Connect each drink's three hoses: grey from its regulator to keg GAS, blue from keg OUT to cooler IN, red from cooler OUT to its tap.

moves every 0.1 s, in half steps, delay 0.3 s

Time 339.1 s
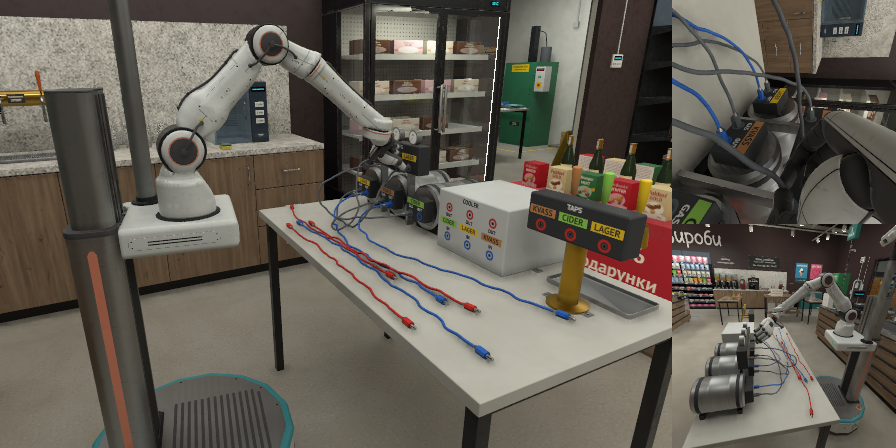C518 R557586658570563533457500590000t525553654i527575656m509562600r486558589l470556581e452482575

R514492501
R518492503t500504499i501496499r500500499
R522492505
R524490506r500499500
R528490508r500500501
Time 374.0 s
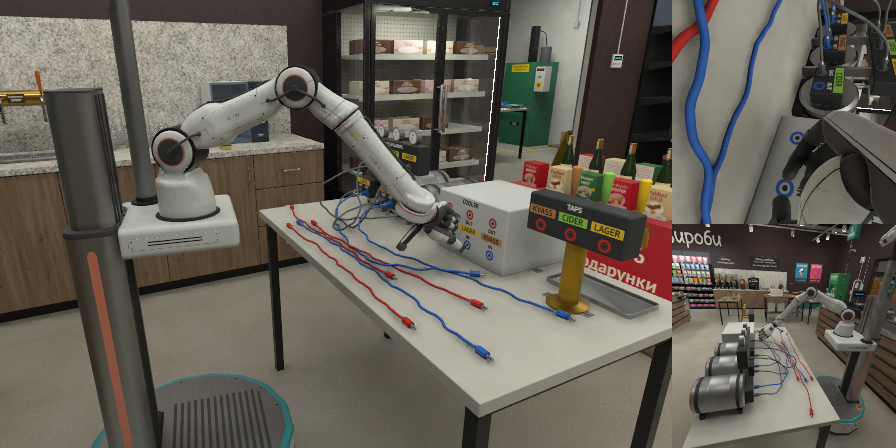C518 R589626569577563510487501599013t524542655i524592657m509561602r486557589l469557578e475508540

Rl501500502
Rl501500502
R502500487t500499500l501500502
R511500467500502500500l500500502
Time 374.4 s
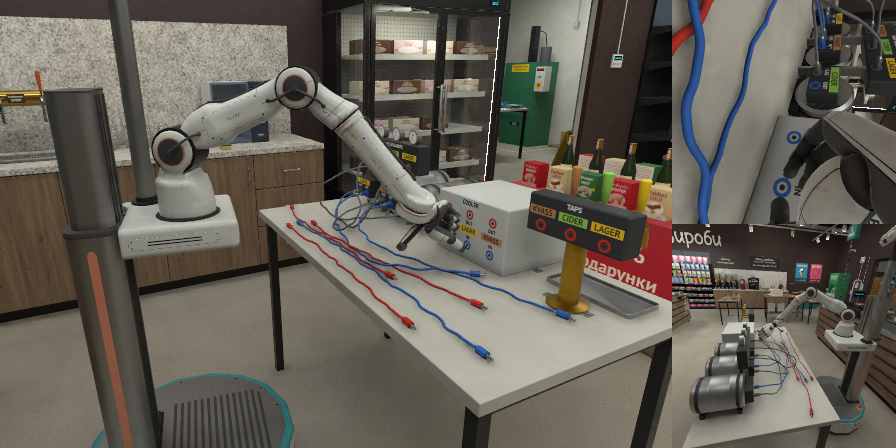C518 R589626569577563510487500599015t524541655i524593657m509562605r486557593l469556581e475508540

R521502442500504500500
R529504423500506500500l500499502
R527504421500506500500
R522502436
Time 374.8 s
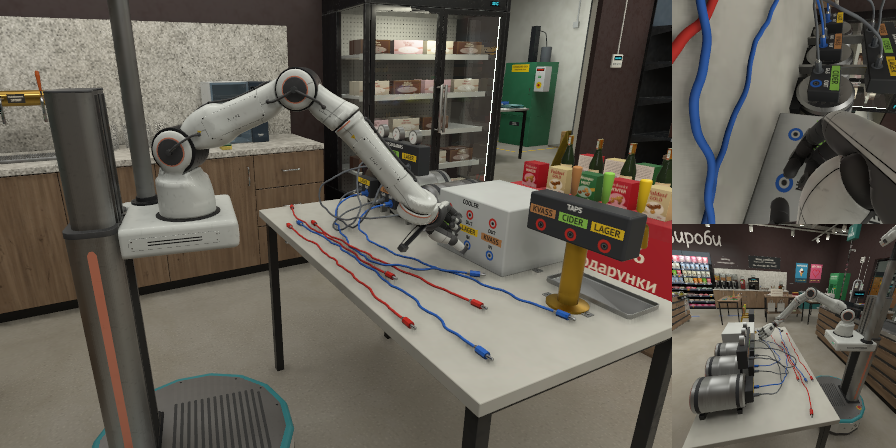C518 R591626564577563509488500599015t524541655i524593657m509562605r486557594l470556583e475510537

R514500461499504498500l501500500
hold
R499498498
hold
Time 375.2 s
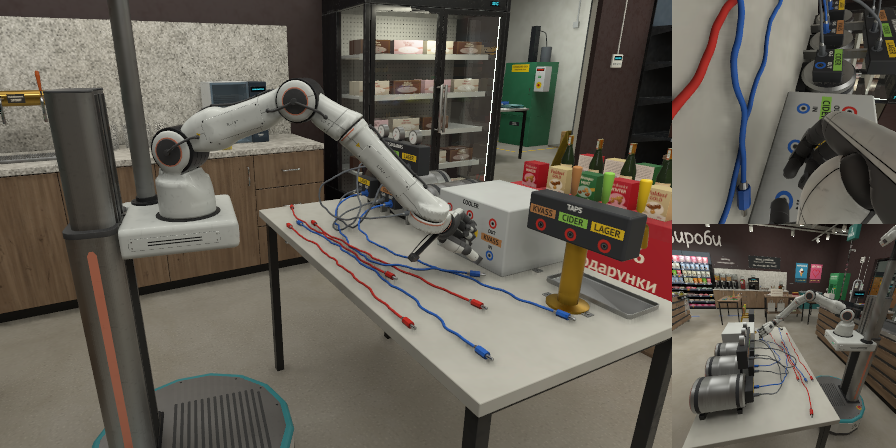C518 R597627550577563507490500600015t524540655i524593657m509562605r486557594l469555585e476516531

hold
R500512500500492500500
R502528499500484500500
R503544495501482502500
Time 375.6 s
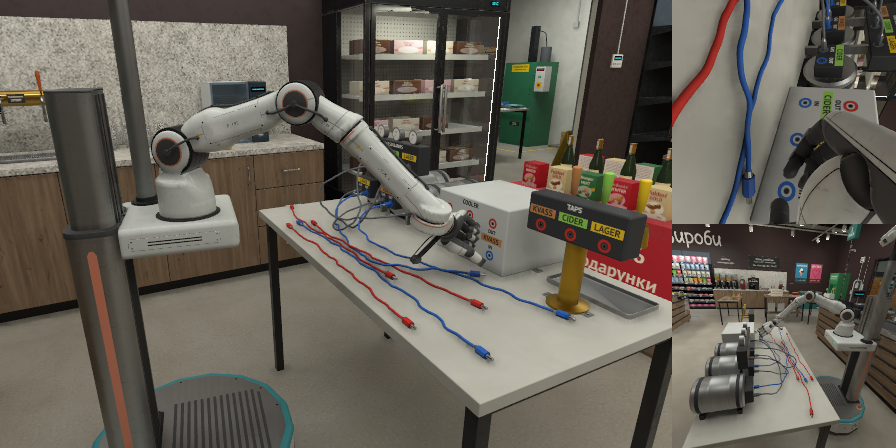C518 R597627548577563506492500600015t524540655i524593657m509562605r486557594l470555585e476516531

R505548496500482500500
R502542499500488500500
R497528500
R497512500
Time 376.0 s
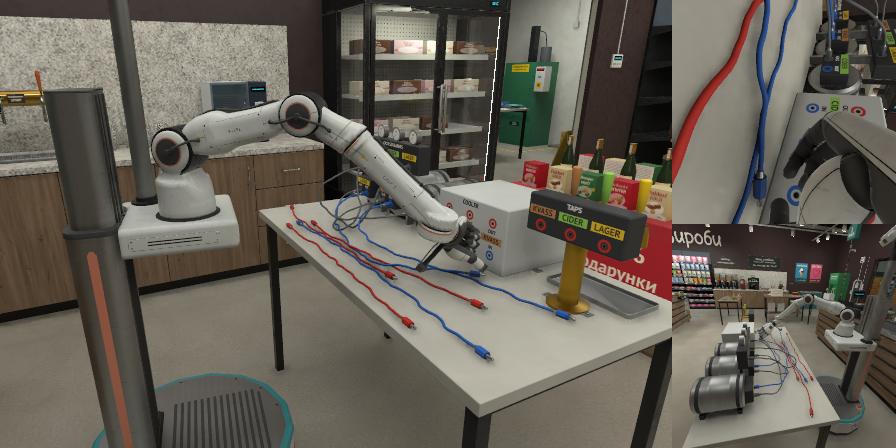C518 R598634548576564515481500598015t524540655i524593657m509562605r486557594l470555585e479530528

hold
hold
Rt501502501i500497500
Rt501504501i501495500
